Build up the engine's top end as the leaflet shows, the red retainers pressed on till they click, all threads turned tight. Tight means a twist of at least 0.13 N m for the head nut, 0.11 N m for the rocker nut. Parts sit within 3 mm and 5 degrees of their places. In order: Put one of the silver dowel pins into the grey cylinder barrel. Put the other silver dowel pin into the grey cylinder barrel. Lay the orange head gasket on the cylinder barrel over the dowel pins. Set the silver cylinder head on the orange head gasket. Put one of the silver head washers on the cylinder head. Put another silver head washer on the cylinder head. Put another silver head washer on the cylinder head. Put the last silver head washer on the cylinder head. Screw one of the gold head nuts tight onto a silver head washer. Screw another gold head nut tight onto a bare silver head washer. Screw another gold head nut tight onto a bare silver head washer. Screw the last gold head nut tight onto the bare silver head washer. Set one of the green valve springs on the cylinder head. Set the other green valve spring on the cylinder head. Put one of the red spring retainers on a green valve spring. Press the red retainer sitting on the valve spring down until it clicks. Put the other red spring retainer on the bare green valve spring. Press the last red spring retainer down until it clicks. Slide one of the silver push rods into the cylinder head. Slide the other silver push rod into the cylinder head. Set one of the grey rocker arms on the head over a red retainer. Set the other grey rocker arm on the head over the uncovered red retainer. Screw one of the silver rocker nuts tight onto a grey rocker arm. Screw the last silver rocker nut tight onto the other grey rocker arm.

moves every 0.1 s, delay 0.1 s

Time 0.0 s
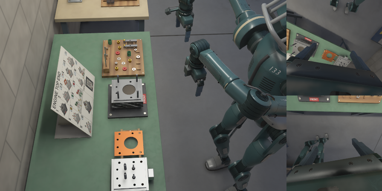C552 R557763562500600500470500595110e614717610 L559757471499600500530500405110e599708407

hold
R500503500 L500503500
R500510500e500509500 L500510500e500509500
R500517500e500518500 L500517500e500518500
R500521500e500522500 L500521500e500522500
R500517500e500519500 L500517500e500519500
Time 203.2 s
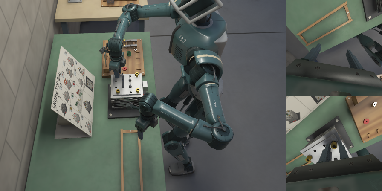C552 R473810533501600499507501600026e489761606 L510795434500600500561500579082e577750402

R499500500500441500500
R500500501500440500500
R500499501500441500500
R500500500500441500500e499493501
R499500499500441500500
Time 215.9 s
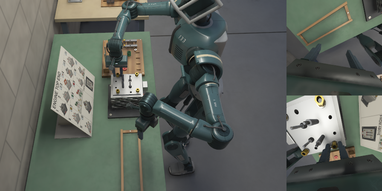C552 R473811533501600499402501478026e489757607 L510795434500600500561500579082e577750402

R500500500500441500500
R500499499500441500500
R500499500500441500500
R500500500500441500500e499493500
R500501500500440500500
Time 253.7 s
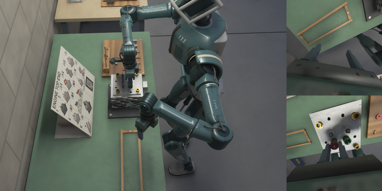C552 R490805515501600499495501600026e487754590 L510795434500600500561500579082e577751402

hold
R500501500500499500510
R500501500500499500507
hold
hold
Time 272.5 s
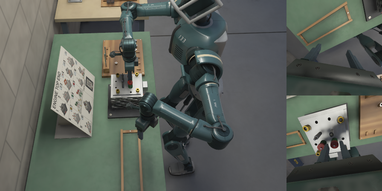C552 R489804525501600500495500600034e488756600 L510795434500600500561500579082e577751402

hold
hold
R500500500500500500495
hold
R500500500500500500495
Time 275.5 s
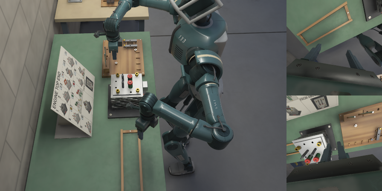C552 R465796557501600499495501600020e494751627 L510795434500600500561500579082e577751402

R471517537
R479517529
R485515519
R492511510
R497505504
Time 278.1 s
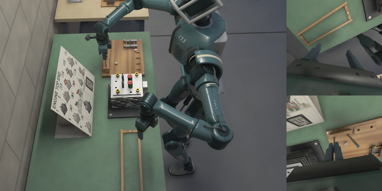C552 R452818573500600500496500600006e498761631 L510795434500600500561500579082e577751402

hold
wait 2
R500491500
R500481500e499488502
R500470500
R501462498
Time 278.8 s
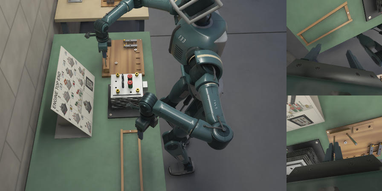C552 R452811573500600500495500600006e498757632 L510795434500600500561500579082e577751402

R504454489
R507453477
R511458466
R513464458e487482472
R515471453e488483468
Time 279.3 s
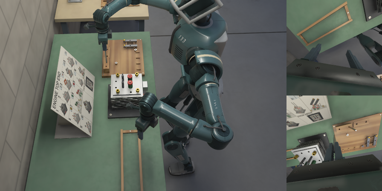C552 R456788559500600500495500600006e493747623 L510795434500600500561500579082e577751402

R516476450e488484462
R517481448e491483462
R517484447499499500500e493478459
R517487448e495482457
R516492451e498489459
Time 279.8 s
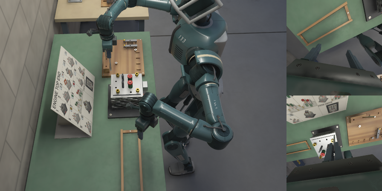C552 R465778532501600500494500600006e488737601 L510795434500600500561500579082e577751402

R514496457e499495461
R512499463e501498468
R508503473
R505506483
R503505492
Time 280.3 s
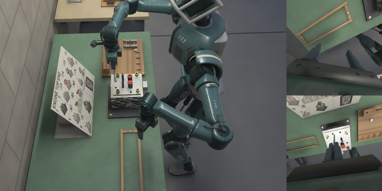C552 R470778514501600500494500600006e488736586 L510795434500600500561500579082e577751402

hold
R500500500
hold
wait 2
R500507500
R500514499
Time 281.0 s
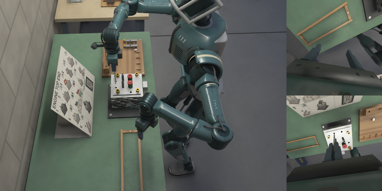C552 R470779514501600499494501600006e488737585 L510795434500600500561500579082e577751402

R500516499
R500513500
R500511500
R499508500
R500508500
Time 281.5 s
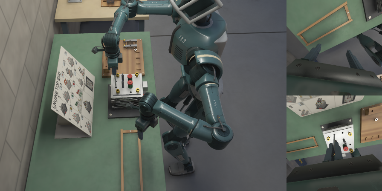C552 R470786513501600499495501600006e488741586 L510795434500600500561500579082e577751402

R500508500
hold
hold
hold
R500507500
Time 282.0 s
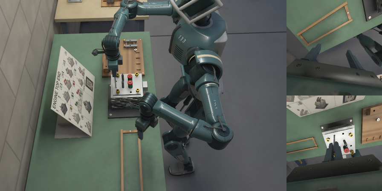C552 R470789513501600499494501600006e487742586 L510795434500600500561500579082e577751402

R500515500
R500523500
R500528500
R500530500
R500527500e500510500
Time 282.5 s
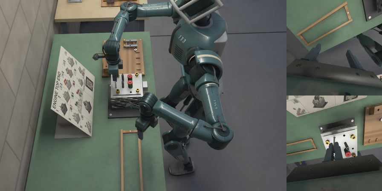C552 R471799513501600499495501600006e487749586 L510795434500600500561500579082e577751402

R500523500
R500519500
R500514500
R501509500
R500504500
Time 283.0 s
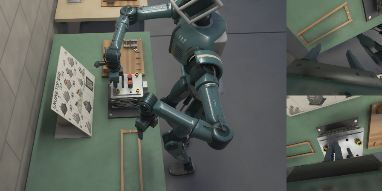C552 R471810513501600499495501600006e488753586 L510795434500600500561500579082e577751402

hold
hold
hold
R500500500500500500512
hold
hold
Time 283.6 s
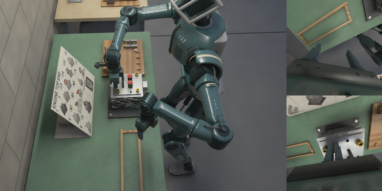C552 R471810513501600499495501600012e488753586 L510795434500600500561500579082e577751402

hold
R500495500
R500486500
R499476503
R498470509
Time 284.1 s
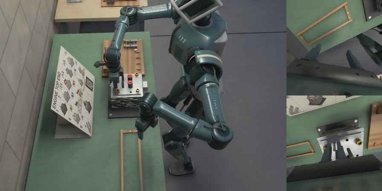C552 R470806513501600499495501600018e487750587 L510795434500600500561500579082e577751402

R494472523500500500503
R489482541
R485492554e502494547
R484498558
R485501556
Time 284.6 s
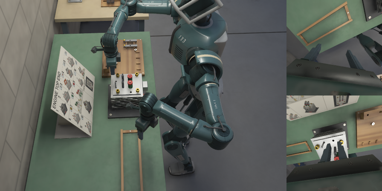C552 R465796533500600499495501600021e488746607 L509795434500600500561500579082e577751402

R485504557
R485505558
R485506557e516500542
R485507555501501500500
R485508554
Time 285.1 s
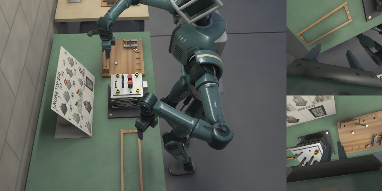C552 R458799563500600499495501600021e496747630 L510795434500600500561500579082e577751402

R487510549
R489511542
R491511533
R494510522
R497508512
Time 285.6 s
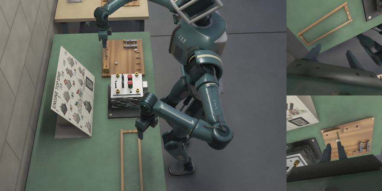C552 R452804586500600499495501600021e503750641 L510795434500600500561500579082e577751402

R499505505
hold
hold
hold
R500505500
R500511500
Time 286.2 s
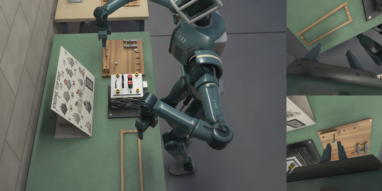C552 R451806588500600500496500600021e503751641 L510795434500600500561500579082e577751402

R500517500
R500520499
R499519499e500505499
R500516500499500500500e500502500
R500511500e500502500
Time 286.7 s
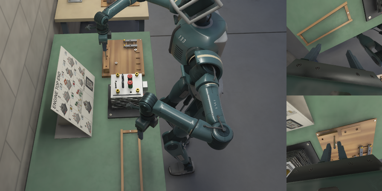C552 R451815588500600499496501600021e503754641 L510795434500600500561500579082e577751402

R500507500e500505499
R500504500e500504499
hold
hold
R500500500500500500492
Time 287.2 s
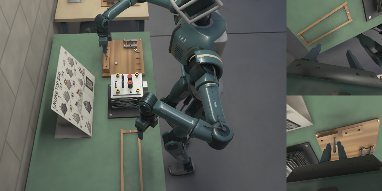C552 R451818588500600499496501600021e503756641 L510795434500600500561500579082e577751402

hold
R500500500500500500494
hold
R500500500500500500497
hold
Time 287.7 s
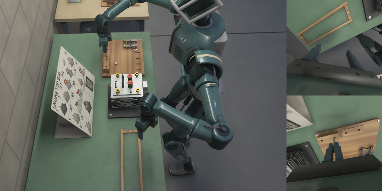C552 R451818588500600499496501600007e503756641 L510795434500600500561500579082e577751402

hold
hold
R500491500500500500497
R500481500
R500470499
R502463495
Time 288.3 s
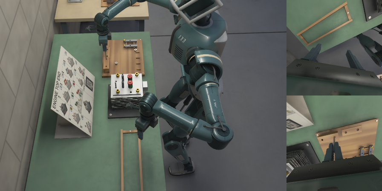C552 R451813588500600499496501600006e503753641 L510795434500600500561500579082e577751402

R506461480e493482492 Le500501500
R511465465
R513468455
R514472452
R515475450
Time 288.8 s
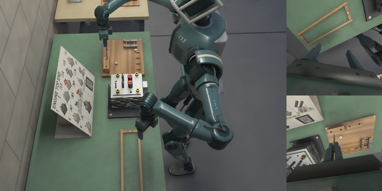C552 R456794572500600499495501600006e497745632 L510795434500600500561500579082e577751402

R516478450e484487466
R516479449e486484464
R516480449
R515482450
R515484451500499500500
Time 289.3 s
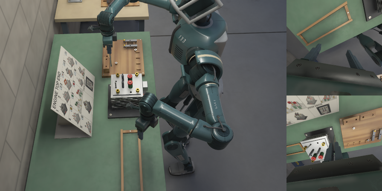C552 R464782545500600499495501600006e490738612 L510795434500600500561500579082e577751402

R513489457
R511493465
R508498475
R505502483
R502502491
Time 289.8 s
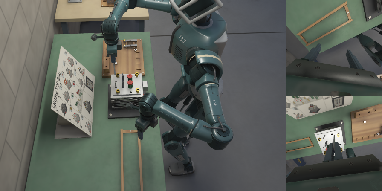C552 R470778526501600500495500600006e488736597 L510795434500600500561500579082e577751402

R501501497
hold
hold
R500507500
R500514500
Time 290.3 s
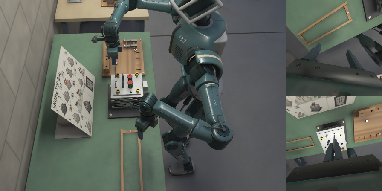C552 R470780524501600499495501600006e488737596 L510795434500600500561500579082e577751402

R500516500
R500514500
R501511500
R500508500e500502502
R500507500e500500501
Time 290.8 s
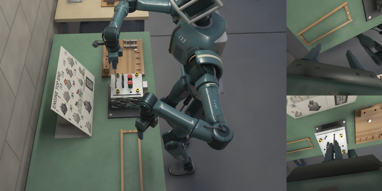C552 R470786524501600499495501600006e487740597 L510795434500600500561500579082e577751402

R500507500
R500505500
R500502500
hold
hold
R500507500
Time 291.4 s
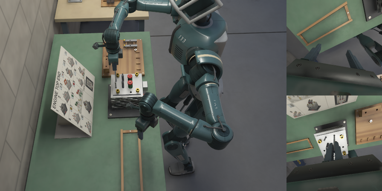C552 R470789525501600499495501600006e487741597 L510795434500600500561500579082e577751402

R500515500
R500523500
R500527500
R501529500
R500527500
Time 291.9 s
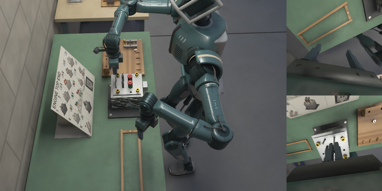C552 R470799524501600500495500600006e487747597 L510795434500600500561500579082e577751402

R500523500
R500519500
R500514499
R501509500
R500504500
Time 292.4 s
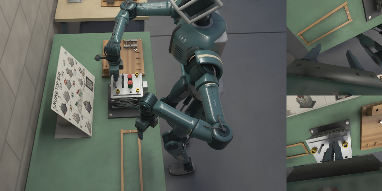C552 R470810524501600500495501600006e487753597 L510795434500600500561500579082e577751402

hold
hold
hold
R500500500500500500512
hold
hold
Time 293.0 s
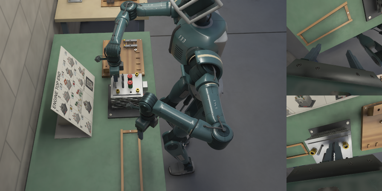C552 R470810524501600499495501600012e487753597 L510795434500600500561500579082e577751402

hold
R500495500e500495501
R500485500e499488500
R501475504500500500514 Le499500500
R502467510
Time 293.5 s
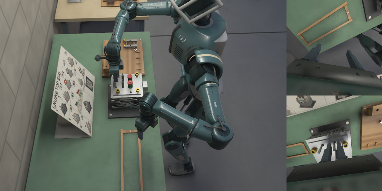C552 R470806525501600500495501600018e487749598 L510795434500600500561500579082e577751402

R503472525
R507489544
R508503556
R509511561
R509516560
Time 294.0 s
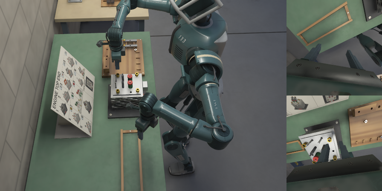C552 R474799545500600499495501600032e492747621 L510795434500600500561500579082e577751402

R510519559
R509520558
R509521558e535506550
R509522557e537504544
R509523558e542504543
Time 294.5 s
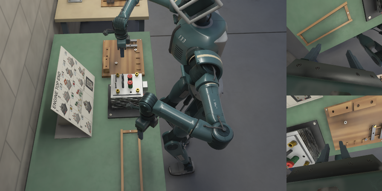C552 R479809576500600499495501600032e509751648 L510795434500600500561500579082e577751402

R509523556e543505537
R509524556500501500500e543502531
R509526555
R509526554
R508524549
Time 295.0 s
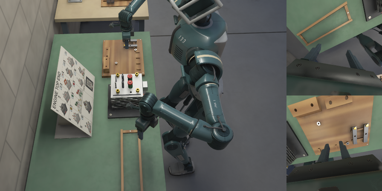C552 R484822606500600498496502600032e533753664 L510795434500600500561500579082e577751402

R507523542
R505520531
R503517522
R502511512
R501505505
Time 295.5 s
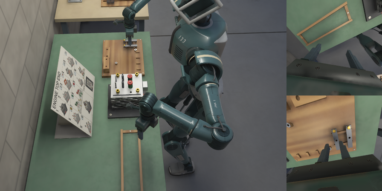C552 R487833624500600499496501600032e542753668 L510795434500600500561500579082e577751402

hold
hold
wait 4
R500500499
hold
hold
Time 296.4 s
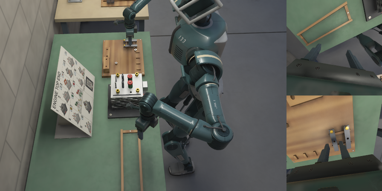C552 R487834624500600499496501600032e542753668 L510795434500600500561500579082e577751402

hold
R500506500
R499513500
R500518500
R500518501
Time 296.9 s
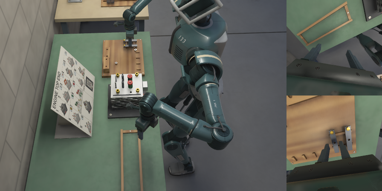C552 R487838624500600499496501600032e541754667 L510795434500600500561500579082e577751402

R500514500
R500509500
R500505500
hold
R500500500
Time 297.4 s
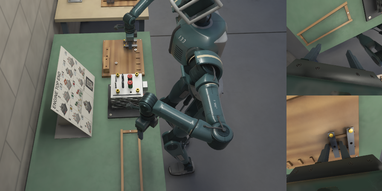C552 R487843624500600499496501600032e539756667 L510795434500600500561500579082e577751402

R500499500500500500493
hold
R500500500500500500493
R500500500500500500493
R500500500500500500493
